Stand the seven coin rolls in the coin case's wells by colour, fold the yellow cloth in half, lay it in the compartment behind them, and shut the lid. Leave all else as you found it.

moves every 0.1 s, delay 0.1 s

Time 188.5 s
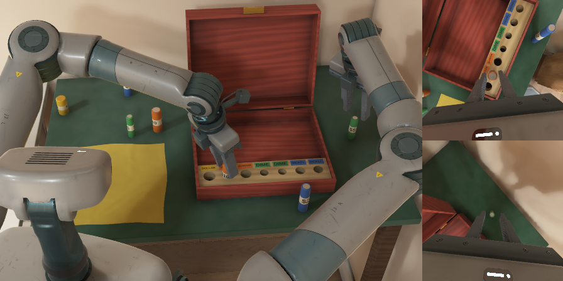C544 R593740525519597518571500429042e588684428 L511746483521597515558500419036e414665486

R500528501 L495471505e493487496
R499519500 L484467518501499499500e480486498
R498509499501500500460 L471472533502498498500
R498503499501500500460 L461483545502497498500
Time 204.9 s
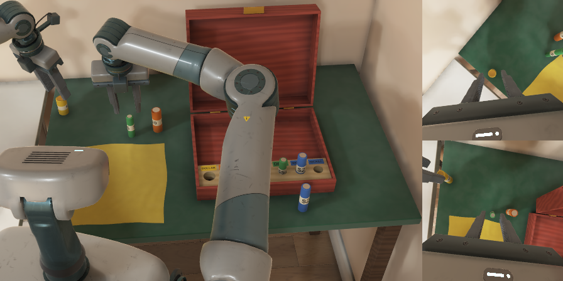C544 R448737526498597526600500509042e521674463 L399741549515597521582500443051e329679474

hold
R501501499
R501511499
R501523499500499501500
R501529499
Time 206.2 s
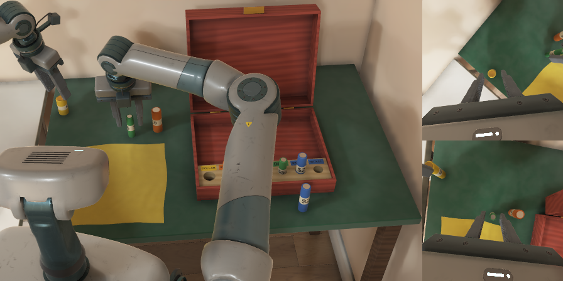C544 R448748526498597526600500510042e523681465 L399741549515597521582500443051e329679474

R500499499500500500466
hold
hold
hold
R501490498
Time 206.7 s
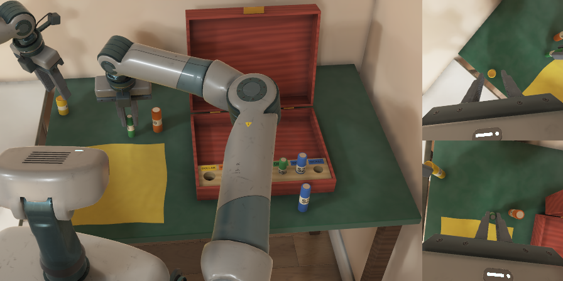C544 R448748527498597525600500509017e523681465 L399741549515597521582500443051e329679474

R503476497e501486496
R513465492
R529463483
R544470475
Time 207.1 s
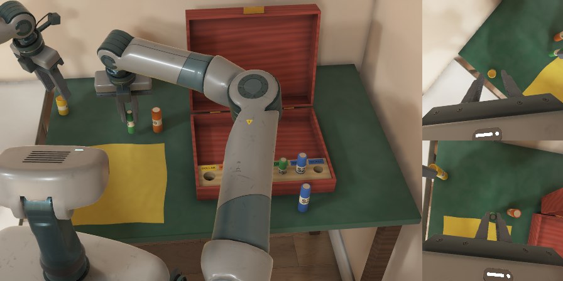C544 R449743526498597526600500509017e524677464 L399741549515597521582500443051e329679474

R556480471
R560488468e560493477
R561492467e560495474
R562494467e560497471
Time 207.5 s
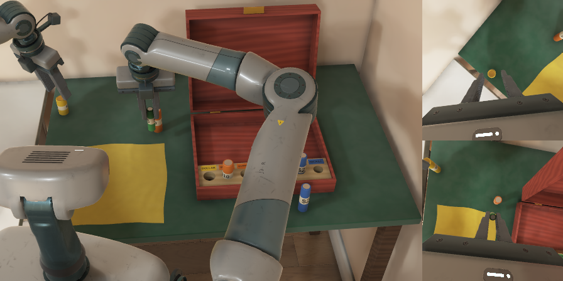C544 R468735516497596526600500510017e547672455 L399742549515597521582500443051e329679474

R563495468e559501469
R563497469e557503466
R563497469e556505463
R563497469e553506461
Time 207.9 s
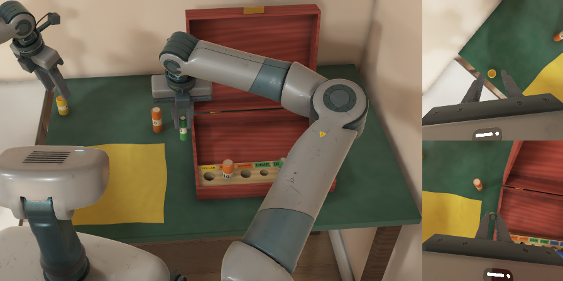C544 R489733506497597526600500510017e567672444 L399741549515597521582500443051e329679474

R563496469e552507458
R563497469e550509455
R563497469e547510453
R562498469e544512451
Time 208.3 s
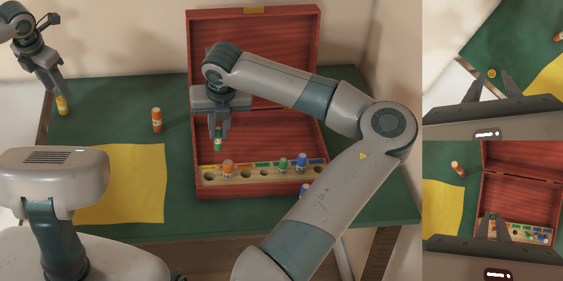C544 R508733497497596526600500510017e581674433 L399741549515597521582500443051e329679474

R561499469e541513450
R551504474
R535513482
R519516490
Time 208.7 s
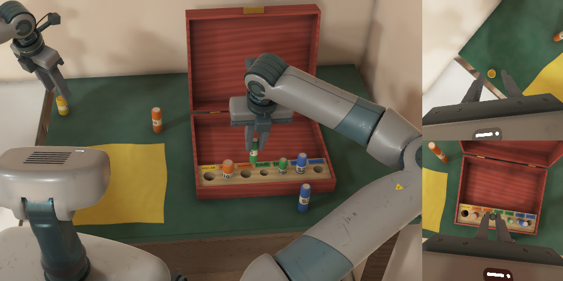C544 R530733487497597526600501510017e597679414 L399741548515597521582500443051e329679474

R508512495
hold
R500500499
hold
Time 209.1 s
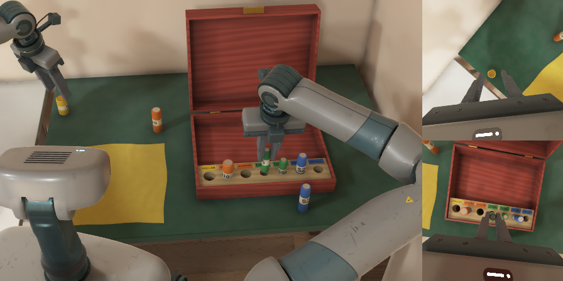C544 R533737485498597525600500510017e599681412 L399741549514597521582500443051e329679474

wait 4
R499499499
hold
hold
hold
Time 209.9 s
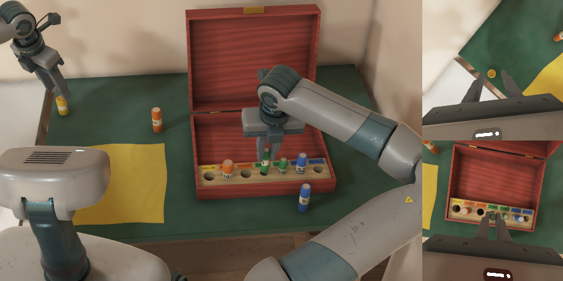C544 R533737485498597525600500510017e598681412 L399741549514597521582500443051e329679474

hold
R500501500
R500503500
R500505500
R500506500
R500507499
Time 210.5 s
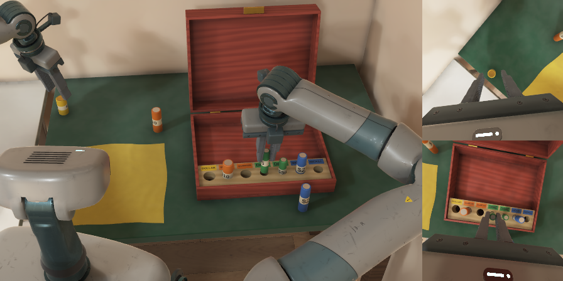C544 R533739485498597525600500510017e598682413 L399741549514597521582500443051e329679474

R500507499
R500506499
R500506499
R500506499
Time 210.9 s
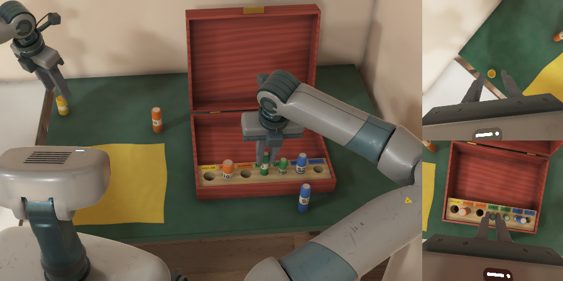C544 R533741486497597525600500509017e599683413 L399741549514597521582500443051e329679474

R500506499
R500506499
R500506499
R500506499
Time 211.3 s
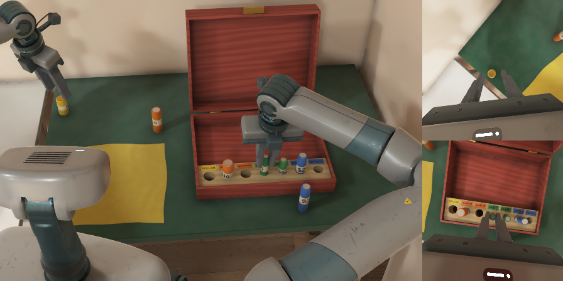C544 R533743486498597525600500509017e599684413 L399741549514597521582500443051e329679474

R500506499
R500506499
hold
hold
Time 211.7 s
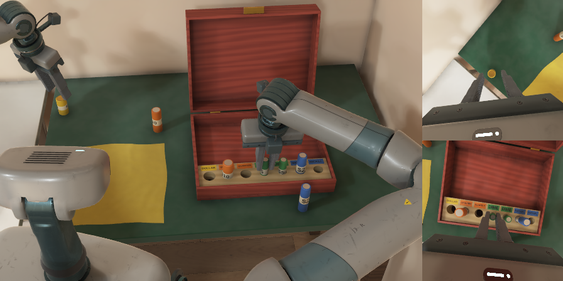C544 R533746486498597525600500509017e599686413 L399741549514597521582500443051e329679474

hold
R500499499500500500512 L500509501
R500496499 L499519502
R501483498 L499524502501499500500
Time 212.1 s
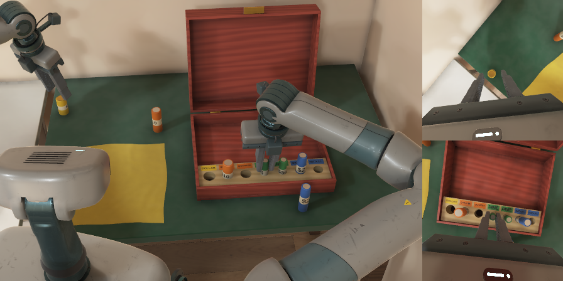C544 R533747485498597525600500509030e599686413 L399743549514597521582500443051e329680474

R503470496500501500500e499485495 L499522501
R507468492501507500500 L500515500
R511475488500514500500 L500508499500500499460
R513485487500520500500 L500503499500500499460
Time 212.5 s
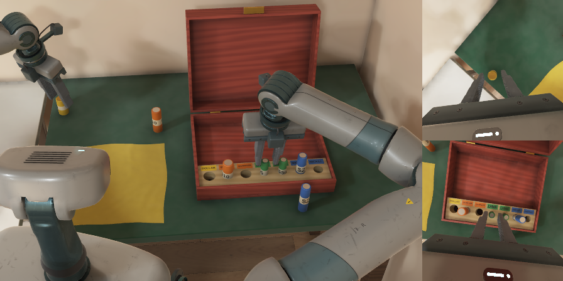C544 R535738484499597526600500505029e599681411 L399750549514597522582501443051e328683475

R515491486500523500516 L500501499500500500460
R516495485500524500500 L500500499500500500474
R517497483500524500500 L501498499e503496501
R517498483500524500500 L502484498
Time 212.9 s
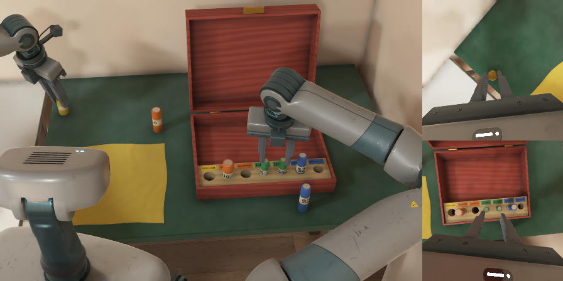C544 R540735480505597525598500479045e601679407 L399750550515596522582500443026e328683475

R517498482500524500500 L506470495500501500500
R518498482500524500500 L521463485500503500500
R518497481500524500500e503496490 L537468474500506500500
R517498482500524500500e502495491 L550479466500508500500e519483507
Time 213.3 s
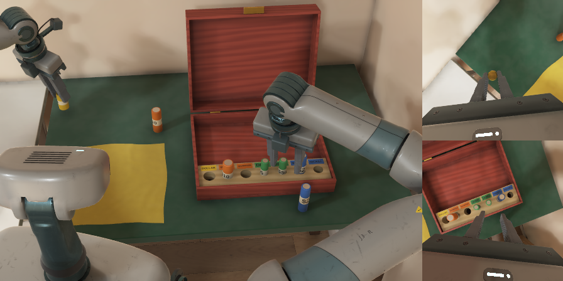C544 R545735474512597523588500452045e602679403 L403742547515597521581500442026e331678475

R517498482500525500500 L556487462500509500500e522484509
R517499482500524500500 L558493460500509500500e525486511
R516498482500523500500 L558495460500509500500e528488512
R514499485500519500500 L558495460500509500500e531488513
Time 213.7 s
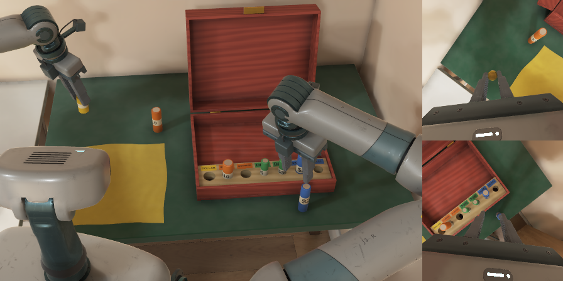C544 R551734469517597520573501432045e603677400 L419738536517597520576500435026e336674477

R510498488500515500500 L558496459500509500500e534488513
R506498493500509499500 L559495459500509499500e537487513
L559495459500509499500
L558495460500509499500
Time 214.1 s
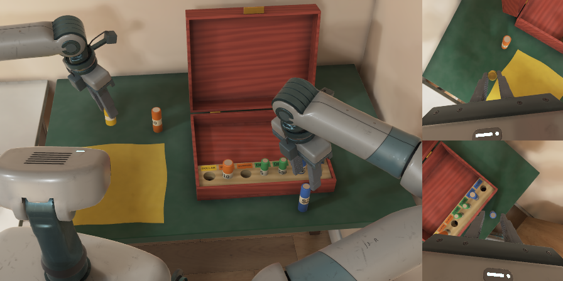C544 R555734465521596516558501419045e604677398 L442737521519597518568501426026e350668482

L558496460499509500500
L558496460499509500500e548489511
L558496459500508500500e551488509
L558495459500508499500e552488506
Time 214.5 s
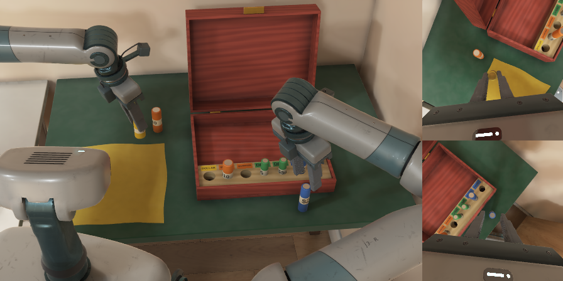C544 R555734465522596516558500418045e604677398 L459736510520597516561500421026e362665485

L558495459500509499500e553490505
L557495460500509499500e555491503
L557496460500509499500e557493501
L557497460500509499500e557495499
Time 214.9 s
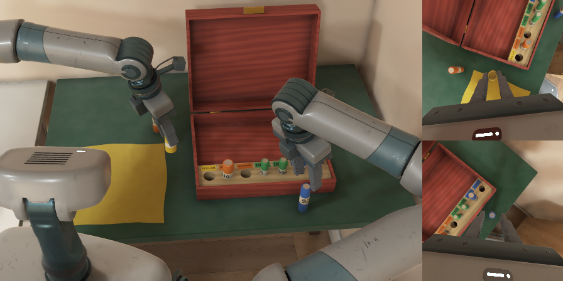C544 R555734465522596516558500418045e604677398 L479735497522597514552501415026e380661487

L554500462500509499500e555498498
L540507471
R499499499 L525515481500504499500
L511514491
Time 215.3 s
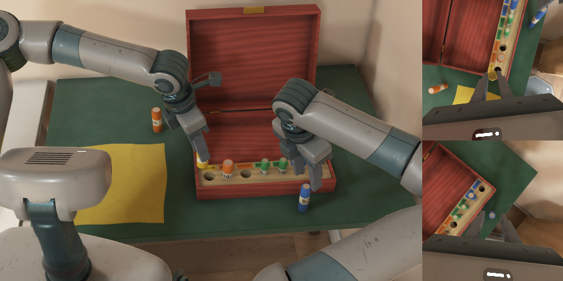C544 R555734465521596516558500418045e604677398 L499736484523597512544501410026e400660486

hold
L500501499500500500500
hold
hold
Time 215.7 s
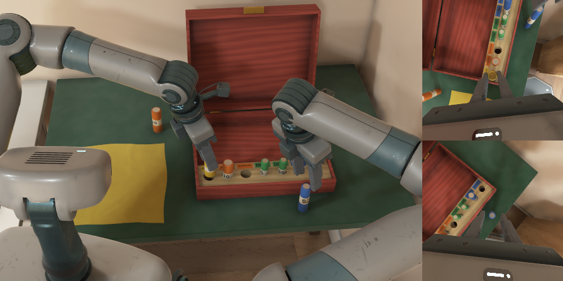C544 R555734465521596516558500418045e604677398 L501740482524596511543500409026e402661487

hold
hold
hold
R498498499 L497499500
L496499500
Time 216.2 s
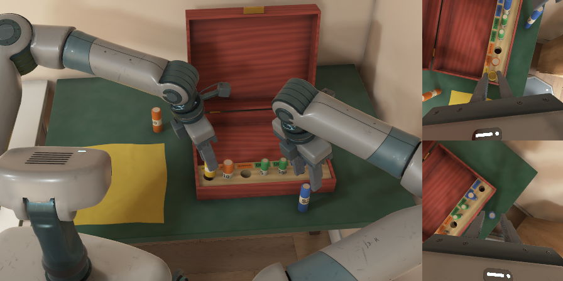C544 R555734465521596516558500418045e604677398 L501740482523597511543500410026e402661487

hold
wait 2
R499499500
L499500499
L499502499
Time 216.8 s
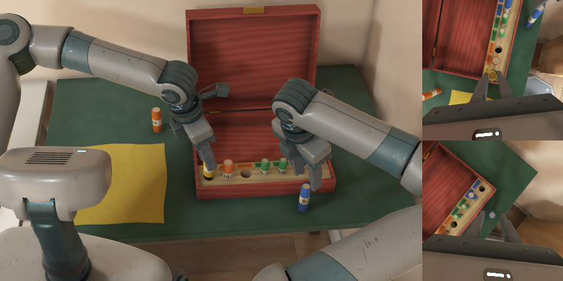C544 R555734465521596516558500418045e604677398 L500740482523597511543500410026e401661487

L499504498
L499506498
L499506499
L499506499
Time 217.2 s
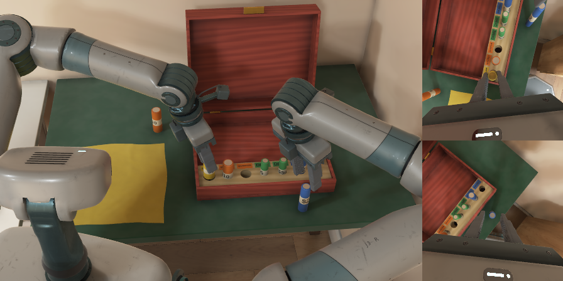C544 R555734465521596516558500418045e604677398 L500742482523597511543500410026e401662487

L499506499
L499506499
L499506499
L499506499
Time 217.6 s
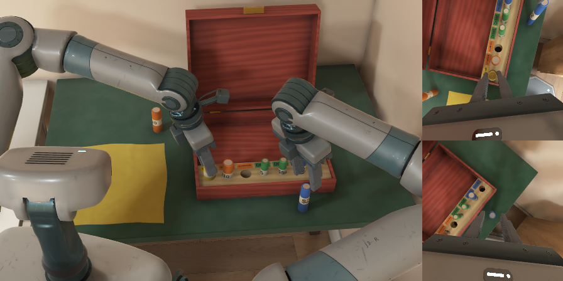C544 R555734465521596516558500418045e604677398 L500745482523597511543500410026e402664488

L499506499
L499505500
L499505500
L499505500
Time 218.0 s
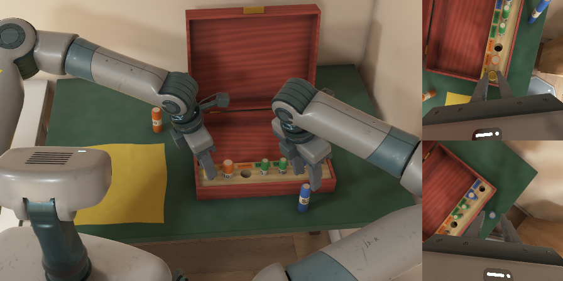C544 R555734465521596516558500418045e604677398 L500747482523597511543500410026e402665489

L499504499
hold
hold
hold
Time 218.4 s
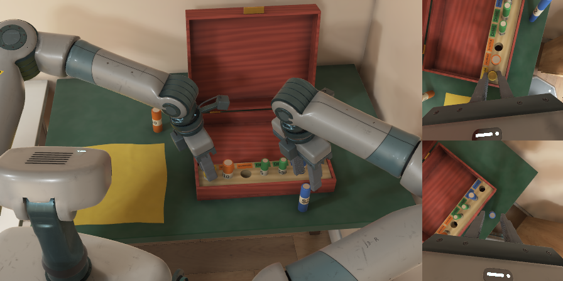C544 R555734465521596516558500418045e604677398 L500748482523597511543500410026e402666489

R499511499499501501500 L499499499500500500512
R498524499 L499497500
R499531499 L497486502e497492497
R499528500 L494474507
R499518499 L484472520
